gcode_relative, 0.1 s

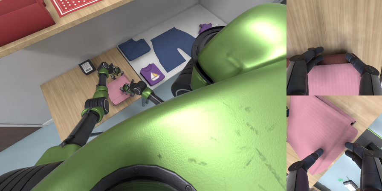R 387 -74 927, 19 15 -97, -77 -59 -24, 55, tips 0 -37 145, 12 35 147, -12 35 147. L 619 -93 854, 14 -2 -99, -17 -99 0, 55, tips 0 37 146, 12 -35 147, -12 -35 147. Base. Camera 77 -30 1709, 26 -18 -95, -56 -83 0

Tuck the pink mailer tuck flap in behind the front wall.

T1 G91 G1 X1.2 Y0.3 Z-0.7 A0.4 B-0.5 C0.0 S55.1
T2 G91 G1 X0.0 Y0.0 Z0.0 A0.0 B0.0 C0.0 S55.2
